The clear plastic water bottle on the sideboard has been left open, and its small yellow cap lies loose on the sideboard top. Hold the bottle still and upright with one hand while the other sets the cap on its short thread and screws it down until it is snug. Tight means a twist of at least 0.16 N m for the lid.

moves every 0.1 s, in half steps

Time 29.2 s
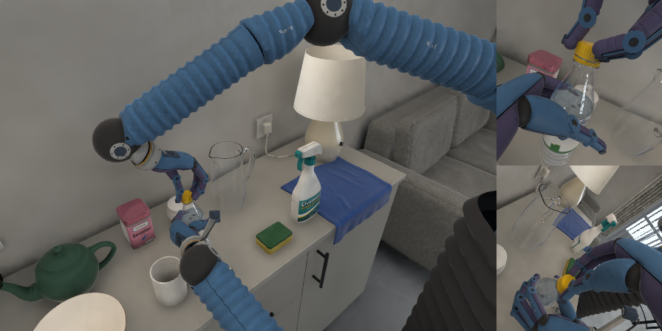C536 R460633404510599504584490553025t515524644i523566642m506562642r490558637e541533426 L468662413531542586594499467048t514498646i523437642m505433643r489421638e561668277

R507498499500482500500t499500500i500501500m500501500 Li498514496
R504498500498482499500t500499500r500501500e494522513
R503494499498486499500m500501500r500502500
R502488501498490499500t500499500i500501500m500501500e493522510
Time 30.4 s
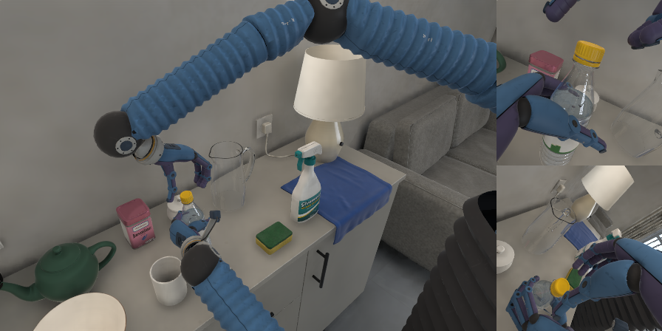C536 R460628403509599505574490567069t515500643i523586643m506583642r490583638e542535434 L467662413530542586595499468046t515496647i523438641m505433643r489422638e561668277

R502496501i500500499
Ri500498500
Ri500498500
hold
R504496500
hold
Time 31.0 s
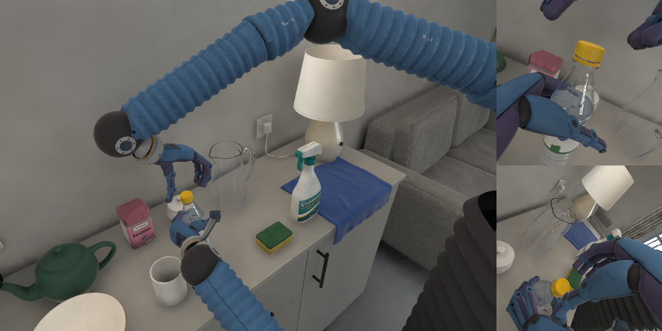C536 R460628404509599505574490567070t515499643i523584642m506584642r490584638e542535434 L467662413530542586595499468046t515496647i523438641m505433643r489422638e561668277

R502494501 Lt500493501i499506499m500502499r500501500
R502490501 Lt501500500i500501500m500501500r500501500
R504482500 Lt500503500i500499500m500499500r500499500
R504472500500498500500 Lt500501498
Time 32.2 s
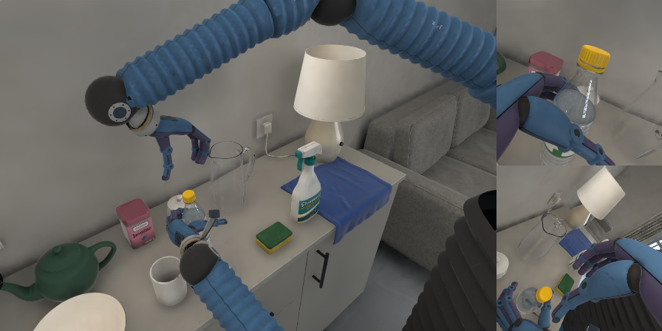C536 R460610404509599505571490569070t515499643i523584642m506584642r490584638e545525434 L467662413529542586595499468105t516525639i523404641m505406642r489403638e561668277

R504470500500498500500 L498492490i500489501m501487500r501490500
R503480499500498500500 L497488483i500490501m500489500r500489500
R503486499 L493484472i500492500m500492500r500492500
L489478462i500496500
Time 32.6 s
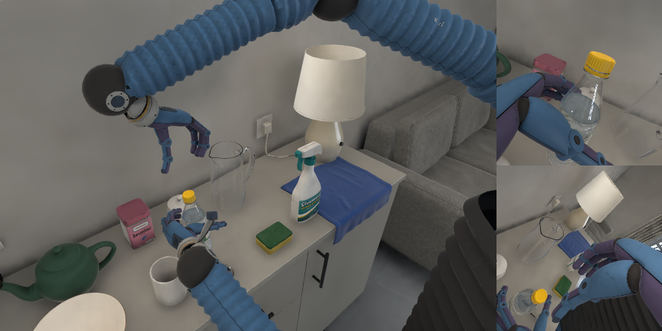C536 R460606404510599505570490570070t515499643i523584642m506584642r490584638e546524435 L466660410529542586595499468116t515527639i523390642m506391642r490390638e560667275

L486468449
L484462440
L479458431
L477456426
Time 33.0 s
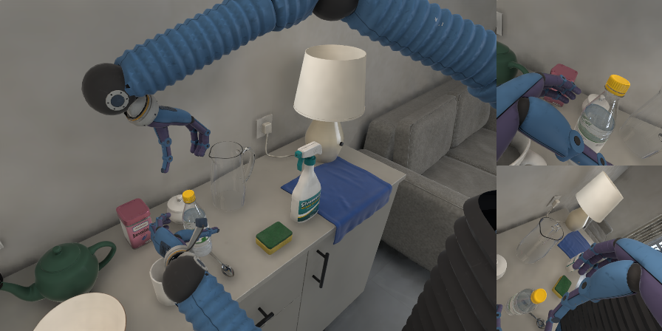C536 R460606404510599505570490570070t515499643i523584642m506584642r490584638e546523435 L461653397529542586595499468116t515527639i523389642m506389642r490389638e559664267

L478456428
L481460436
L486468449
L491476467
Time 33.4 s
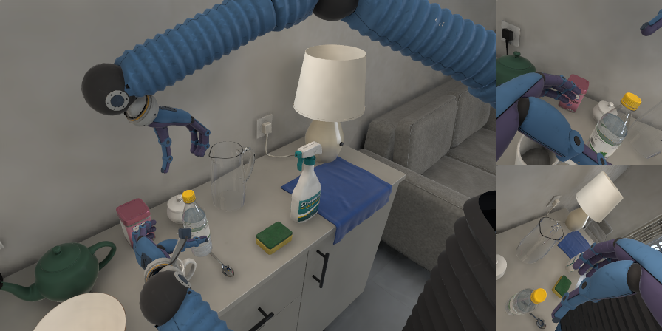C536 R460606404510599505570490570070t515499643i523584642m506584642r490584638e546523435 L457645383529542586595499468116t515527639i523389642m506389642r490389638e557660259

R503496503 L497486483
L501492494
hold
hold
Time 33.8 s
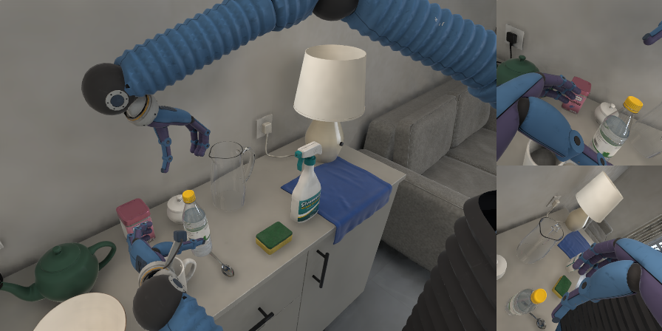C536 R460606404510599505570490570070t515499643i523584642m506584642r490584638e546523435 L456644381529542586595499468116t515527639i523389642m506389642r490389638e557660257

hold
hold
hold
R503498503 L502498505
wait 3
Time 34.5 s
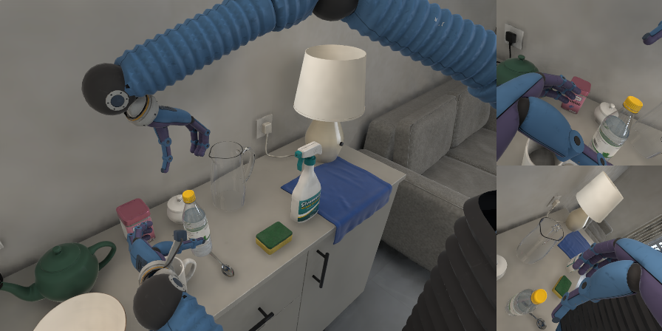C536 R460606404510599505570490570070t515499643i523584642m506584642r490584638e546524435 L456644381530542586595499468116t515527639i523389642m506389642r490389638e557660258

hold
hold
hold
hold
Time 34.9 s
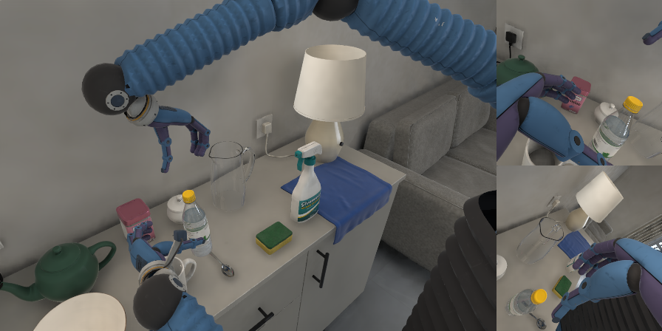C536 R460606404510599505570490570070t515499643i523584642m506584642r490584638e546524435 L456644381529542586595499468116t515527639i523389642m506389642r490389638e557660258

hold
hold
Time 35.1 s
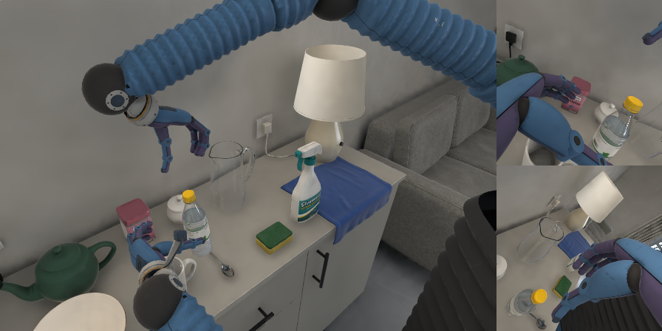C536 R460606404510599505570490570070t515499643i523584642m506584642r490584638e546524435 L456644381529542586595499468116t515527639i523389642m506389642r490389638e557660258

hold
hold
hold
hold
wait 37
done
